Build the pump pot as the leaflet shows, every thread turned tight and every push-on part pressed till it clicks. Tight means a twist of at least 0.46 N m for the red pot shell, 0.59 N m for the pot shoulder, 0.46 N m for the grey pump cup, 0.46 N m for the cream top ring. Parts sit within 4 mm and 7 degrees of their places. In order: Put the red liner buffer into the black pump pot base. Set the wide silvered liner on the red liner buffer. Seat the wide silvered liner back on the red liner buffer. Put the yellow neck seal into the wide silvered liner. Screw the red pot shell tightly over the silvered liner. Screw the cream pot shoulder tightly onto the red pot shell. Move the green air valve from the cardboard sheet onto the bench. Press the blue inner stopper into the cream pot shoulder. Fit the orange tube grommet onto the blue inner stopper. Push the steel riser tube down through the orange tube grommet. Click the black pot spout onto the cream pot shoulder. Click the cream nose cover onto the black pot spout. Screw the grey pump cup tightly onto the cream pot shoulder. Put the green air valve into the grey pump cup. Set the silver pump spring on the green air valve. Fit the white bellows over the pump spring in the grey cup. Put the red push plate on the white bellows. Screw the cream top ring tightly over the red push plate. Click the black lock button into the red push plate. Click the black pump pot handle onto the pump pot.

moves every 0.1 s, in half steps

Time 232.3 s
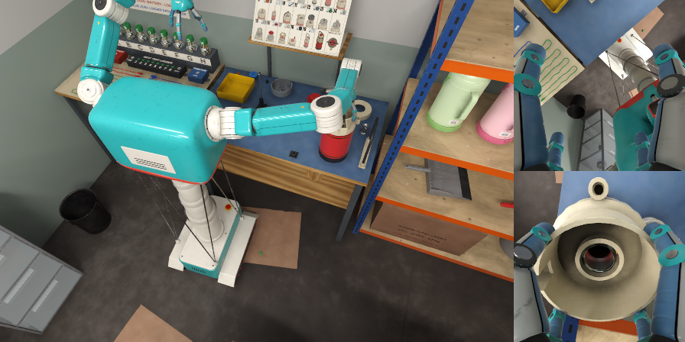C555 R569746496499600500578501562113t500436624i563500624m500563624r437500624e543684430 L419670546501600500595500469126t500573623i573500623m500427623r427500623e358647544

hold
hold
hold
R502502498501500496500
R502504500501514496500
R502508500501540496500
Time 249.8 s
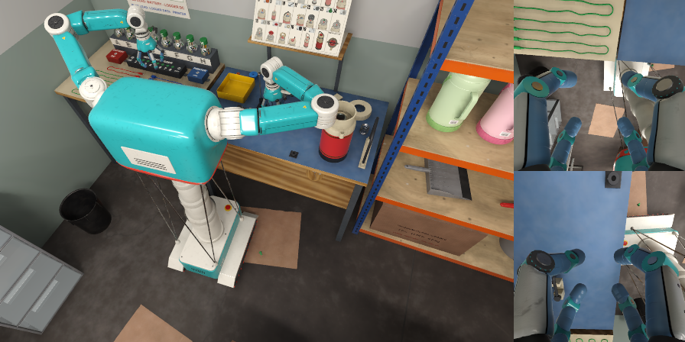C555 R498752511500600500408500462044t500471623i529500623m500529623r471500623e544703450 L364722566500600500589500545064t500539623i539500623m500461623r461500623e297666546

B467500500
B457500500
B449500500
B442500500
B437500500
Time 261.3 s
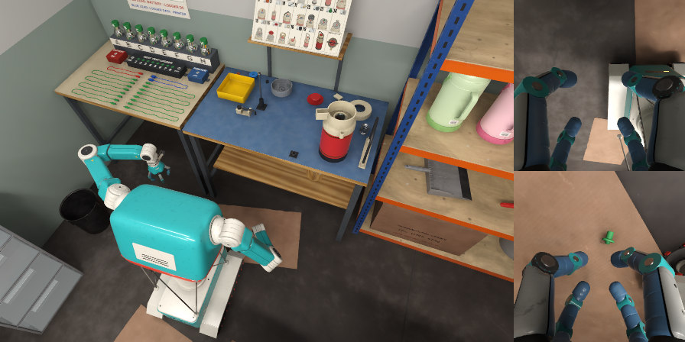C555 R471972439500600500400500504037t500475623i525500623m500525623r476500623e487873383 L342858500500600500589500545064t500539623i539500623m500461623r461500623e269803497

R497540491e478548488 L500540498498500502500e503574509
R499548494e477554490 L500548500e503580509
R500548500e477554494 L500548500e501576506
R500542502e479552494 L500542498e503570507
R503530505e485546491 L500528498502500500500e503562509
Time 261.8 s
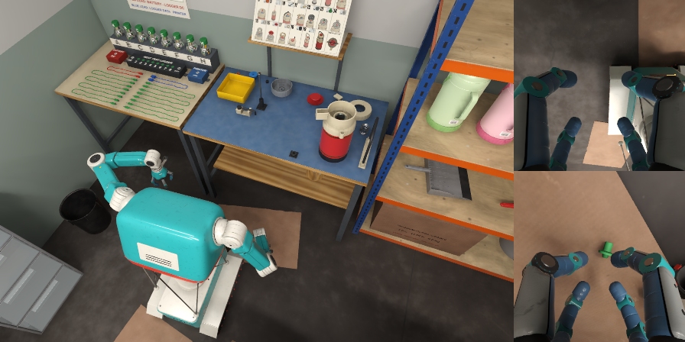C555 R471985438499600499400499505037t500475623i525500623m500525623r476500623e481887381 L342870500500600499589501545064t500539623i539500623m500461623r461500623e270824499

R503512509502500498500e490536488 L500510500e503544509
R503498507e493516493 L500500500502500498500e501522504
hold
R500498500
hold
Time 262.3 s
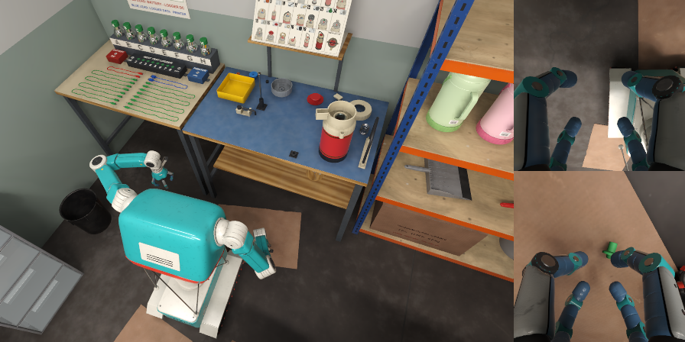C555 R471985439500600500400500505037t500475623i525500623m500525623r476500623e480891379 L342871500500600500589500545064t500539623i539500623m500461623r461500623e270829500

Rt500501500i499500500m500499500
R497508493500508500500
R495520483500520500500
R494526477502528500500
R492528476502528500500
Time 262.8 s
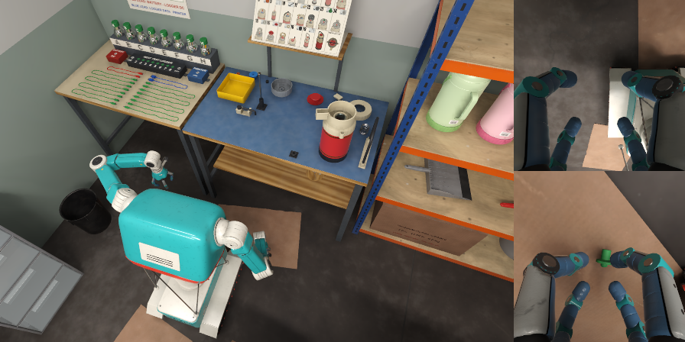C555 R470990435500600500402500520035t500476623i524500623m500524623r476500623e476892378 L342871500500600500589500545064t500539623i539500623m500461623r461500623e270829500

R492526478500528500500e482504497
R493524480500526500500e494502501
R497516485500518500500e500500502
hold
hold
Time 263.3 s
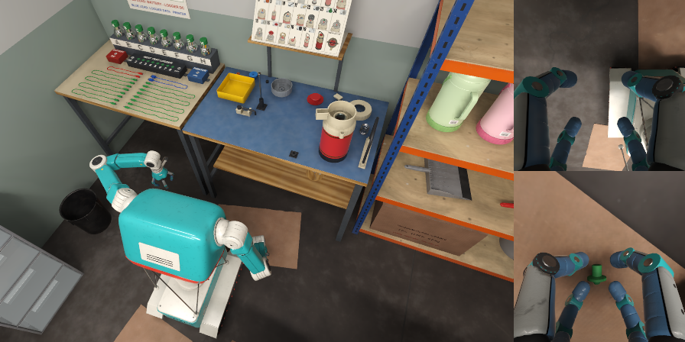C555 R469995432500600500406500535035t500476623i524500623m500524623r476500623e474893378 L342871500500600500589500545064t500539623i539500623m500461623r461500623e270829500

R500498500
hold
R500502500
R502506500
R504508501
R504508499
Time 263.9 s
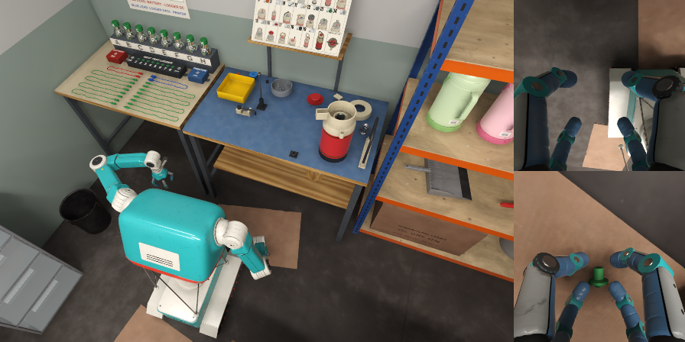C555 R470996432500600500406500535035t500476623i524500623m500524623r476500623e474893379 L342871500500600500589500545064t500539623i539500623m500461623r461500623e270829500

R502508498
R502508500
R500508500
R500508500
R500508500
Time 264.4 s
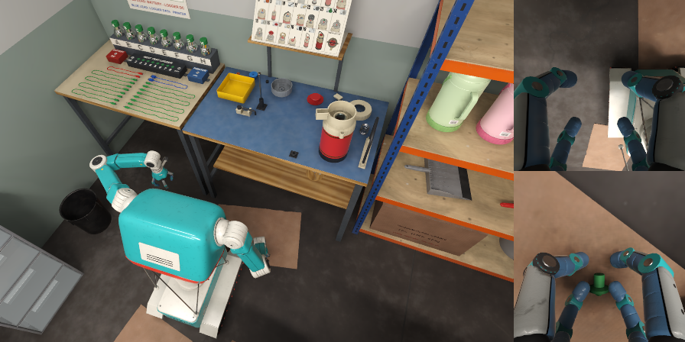C555 R470999432500600500406500535035t500476623i524500623m500524623r476500623e473894381 L342871500500600500589500545064t500539623i539500623m500461623r461500623e270829500

R500508500
R498506500
R500504500
R500504500
R500502500
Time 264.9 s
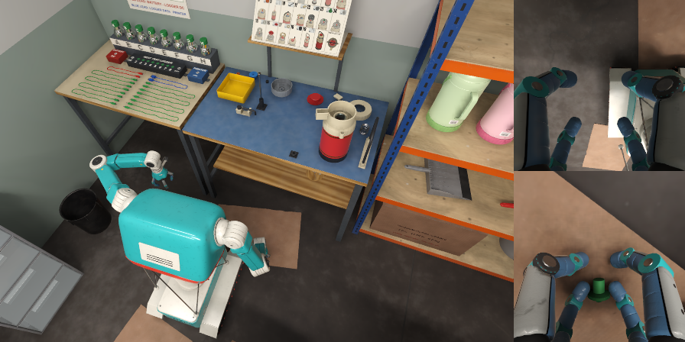C555 R470999432500600500406500535035t500476623i524500623m500524623r476500623e472894383 L342871500500600500589500545064t500539623i539500623m500461623r461500623e270829500

R500502500
hold
R500498500
Rr500500501
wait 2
R500498498
Rr500500499
Rt500502500i498500501m500498501r502500500
R500498498t500504499i496500499m500495499r506500498
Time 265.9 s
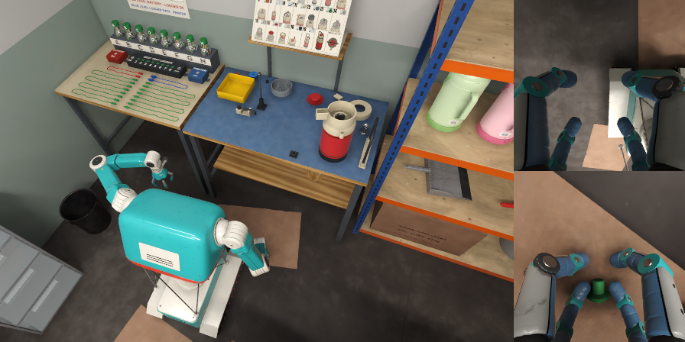C555 R470999432500600500406500535033t500477623i523500623m500523623r477500623e472894383 L342871500500600500589500545064t500539623i539500623m500461623r461500623e270829500

R502496498t500508497i490500496m500489496r512500496
Rt500512494i484500492m500483492r518500492
R500496500t500512495i483500492m500483492r517500492
Rr514500493
Ri495500498
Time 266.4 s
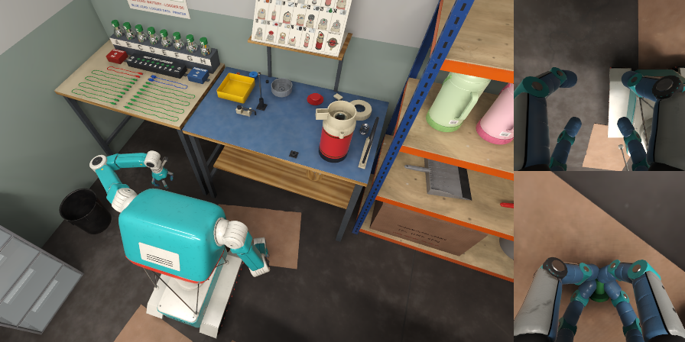C555 R470999431500600500406500535010t500491618i506500615m500514620r488500620e472894383 L342871500500600500589500545064t500539623i539500623m500461623r461500623e270829500

hold
Rt500496502i506500504m500496498r504500499
Rt500491504i512500506m500503501r496500502
R500498500t500493503i509500505m500501500r499500501
Rt500501499i499500499m500492496r507500496
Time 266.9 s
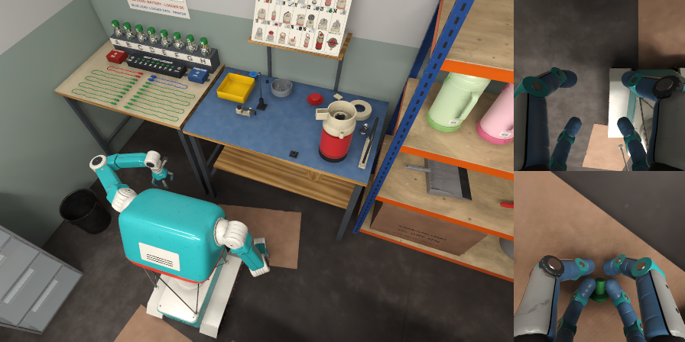C555 R470999431500600500406500535020t500484621i514500621m500517621r486500621e472894383 L342871500500600500589500545064t500539623i539500623m500461623r461500623e270829500

Rt500508496i489500494m500486493r514500492
Rt500508496r513500493
hold
Rt500501500i498500499
Rt500496502i506500503m500495498r503500498
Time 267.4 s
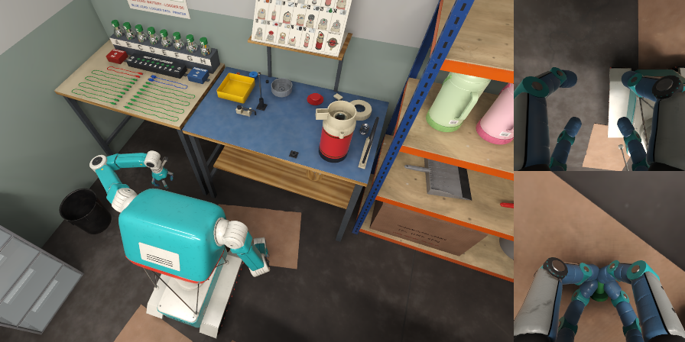C555 R470999431500600500406500535011t500491618i506500616m500514620r489500619e472894383 L342871500500600500589500545064t500539623i539500623m500461623r461500623e270829500

Rt500491504i513500506m500502501r496500502
Rt500494503i509500504m500500501r498500501
Rt500501500i499500500m500492497r507500497
Rt500508496i489500494m500486493r513500493
Rt500508496r513500493
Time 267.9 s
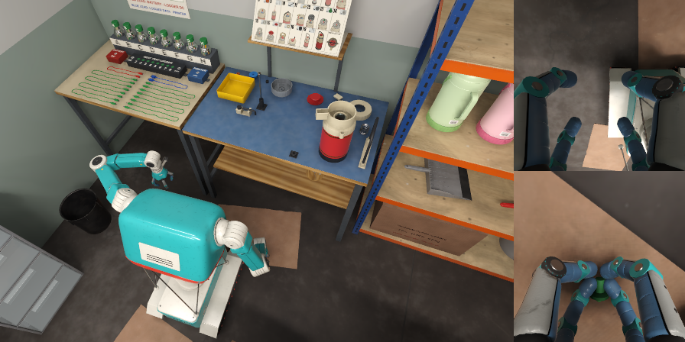C555 R470999431500600500406500535012t500489619i508500617m500514621r488500620e472894383 L342871500500600500589500545064t500539623i539500623m500461623r461500623e270829500

Rt500507497i491500496m500486492r514500493
Rt500503499i496500499m500486493r513500493
Rt500497502i504500503m500494498r505500498
Rt500493504i511500505m500501501r498500501
hold
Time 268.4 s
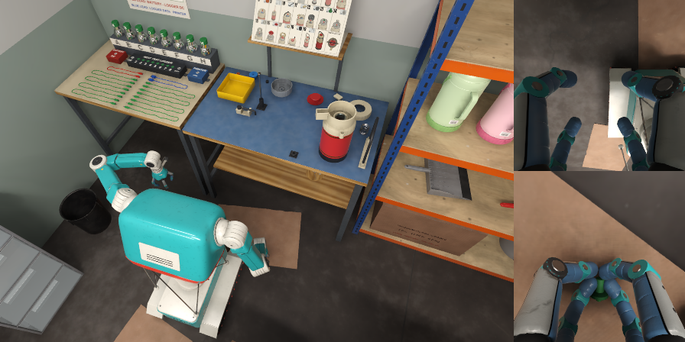C555 R470999431500600500406500535015t500487621i511500619m500515622r487500621e472894383 L342871500500600500589500545064t500539623i539500623m500461623r461500623e270829500

Rt500499500i501500500m500494497r505500497
Rt500507496i490500495m500486493r513500493
Rt500509495i487500493m500484491r515500492
Ri491500495m500486492r513500493
Rt500503499i496500498
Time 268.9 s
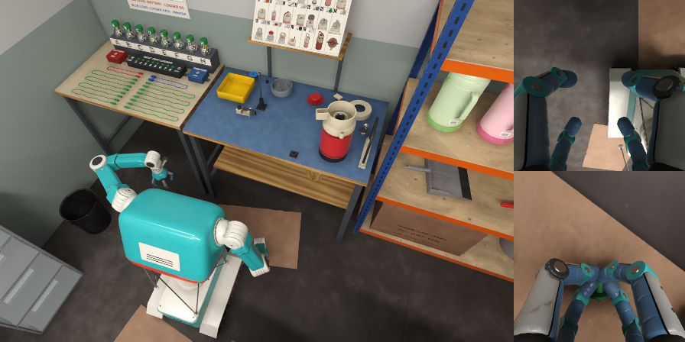C555 R470999431500600500406500535008t500492618i505500616m500513620r489500620e472894383 L342871500500600500589500545064t500539623i539500623m500461623r461500623e270829500

Rt500497502i504500503m500494498r505500498
Rt500492504i511500506m500501501r498500501
Rt500493503i510500505
Rt500499500i501500500m500495497r505500497
Rt500507496i490500494m500487493r512500493
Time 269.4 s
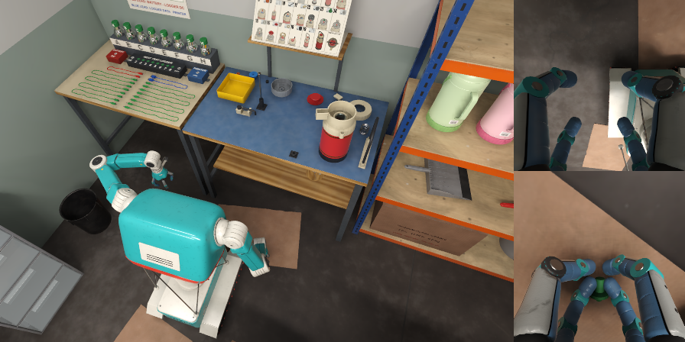C555 R470999431500600500406500535015t500486621i512500620m500515621r487500621e472894382 L342871500500600500589500545064t500539623i539500623m500461623r461500623e270829500

Rt500509495i487500493m500485492r514500492
Ri491500495
Rt500503499i496500498
Rt500497502i504500503m500494498r506500498
Rt500493504i511500505m500501501r499500501
hold
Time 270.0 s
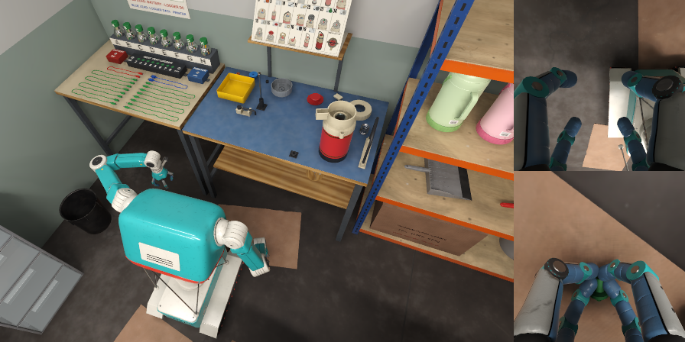C555 R470999431500600500406500535012t500489620i508500619m500514621r488500621e472894383 L342871500500600500589500545064t500539623i539500623m500461623r461500623e270829500

R500498502t500499500i502500500m500495497r505500497
R500498502t500507496i491500495m500487493r512500493
Rt500509495i487500493m500485492r514500492
Ri491500495
R500496500t500503499m500487493
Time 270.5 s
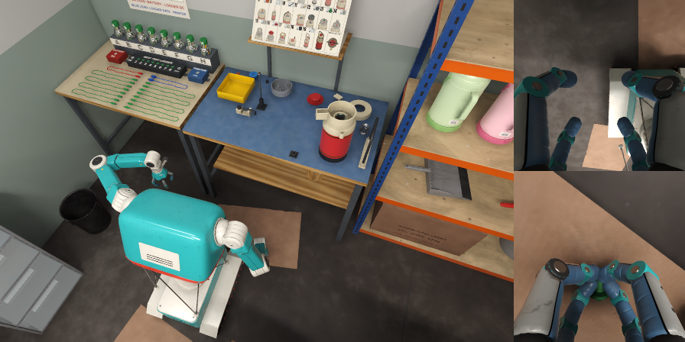C555 R470999432500600500406500535008t500492618i505500616m500513621r488500621e472894383 L342871500500600500589500545064t500539623i539500623m500461623r461500623e270829500

R500488500t500496502i505500503m500495498r505500498
R502478500t500492504i510500505m500501501r499500501
R504470503
R503466505t500501500i501500500m500494497r506500497
R506460509t500508496i490500494m500486492r513500492
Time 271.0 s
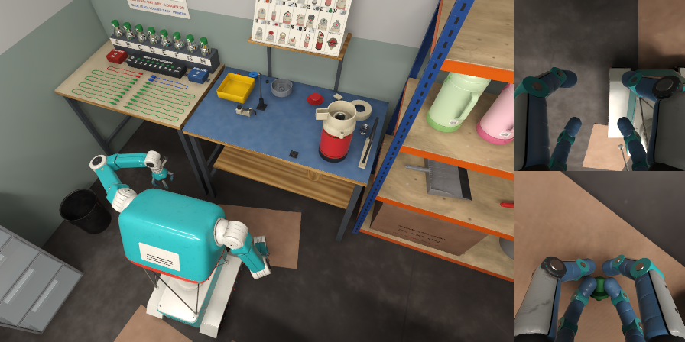C555 R471996432500600500406500535016t500486622i513500620m500515622r487500622e474893379 L342871500500600500589500545064t500539623i539500623m500461623r461500623e270829500

R508456510t500509495i488500493m500485491r515500491
R507456507i491500495m500486492r514500492
R505462507t500502499i496500499r513500493
R503478505t500496502i505500503m500495498r504500498
Rt500492503i510500505m500501500r498500500
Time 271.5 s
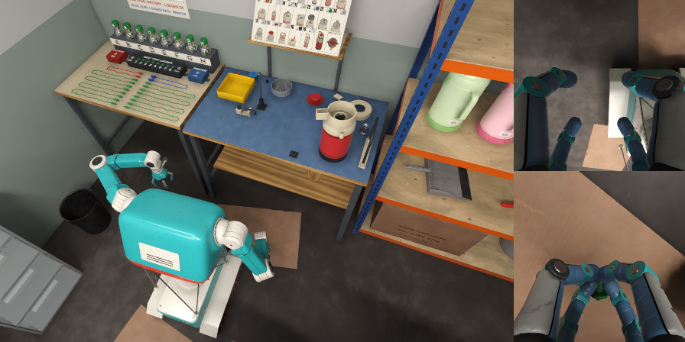C555 R472986435500600500406500535010t500491619i506500617m500514621r489500621e477891375 L342871500500600500589500545064t500539623i539500623m500461623r461500623e270829500

Rt500493503
Rt500501500i501500500m500494497r505500497
R500496500t500508496i490500494m500486493r513500493
Rt500509495i488500493m500485492r514500492
Ri491500495
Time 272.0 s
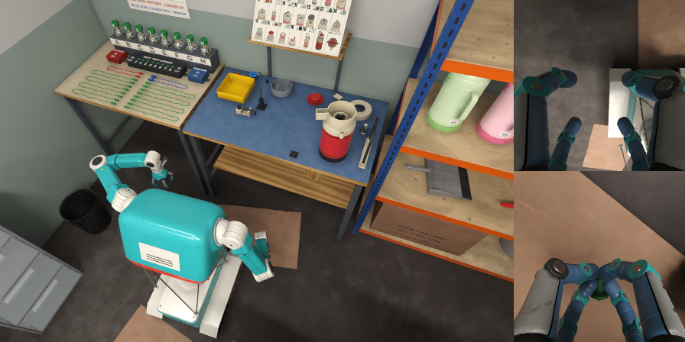C555 R472986435500600500406500535009t500492618i506500616m500514621r488500620e477891375 L342871500500600500589500545064t500539623i539500623m500461623r461500623e270829500

Rt500501500i498500500m500489494r511500494
Rt500493504i508500505m500499500r501500500
Rt500492504i510500505m500501501r499500501
R500492502t500495502i507500503m500499500r501500500 L500492500
R500484502t500503498i496500498m500491496r508500496e496490499 L500484500e501490496
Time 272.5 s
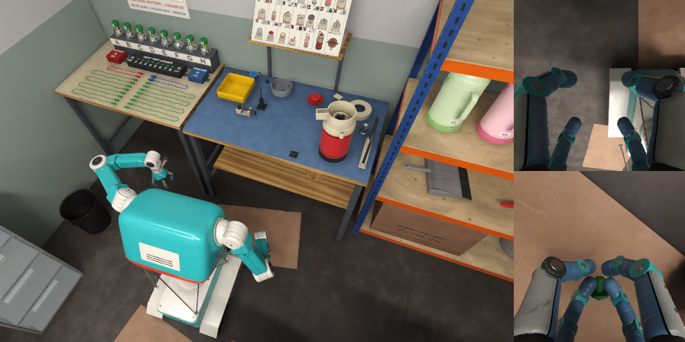C555 R472986435500600500406500535017t500485621i513500621m500515622r487500621e477891375 L342871500500600500589500545064t500539623i539500623m500461623r461500623e270829500

R502478502502500498500t500510495i488500493m500485491r515500491e492482501 L500476500e499482494
R502472502r514500492e490476500 L500472498e499476492
R500468502t500505498i493500496e492472501 L500468498502500500500e499472492
R500460502t500497501i503500502m500492496r507500496e494466501 L498460498e500466490
R500454500t500492503i510500505m500501500r499500500e494462499 L498454498e498460489
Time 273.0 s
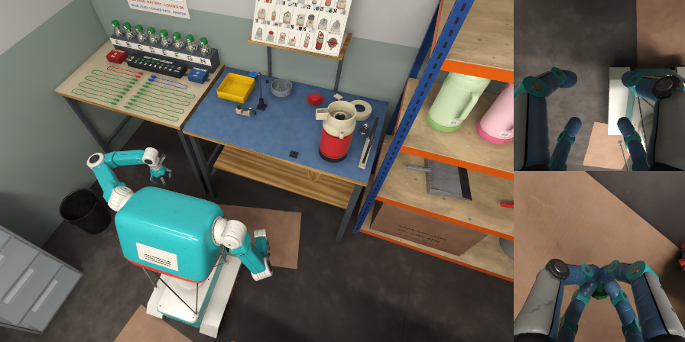C555 R473978436500600501406500535009t500491619i506500617m500514621r488500621e475884375 L342863500500600501589499545064t500539623i539500623m500461623r461500623e270822498

R502450500t500493503e495460495 L500450500e500458490
R500448500t500499501i502500501m500496498r504500498e495460495 L500446500e501456492
R500450500t500506497i492500495m500488494r511500494e494460497 L500450498e499458492
R500454500t500509495i488500493m500485492r514500492e494460497 L500454498e500458490
R500456500t500507497e496460499 L500458500e498460489
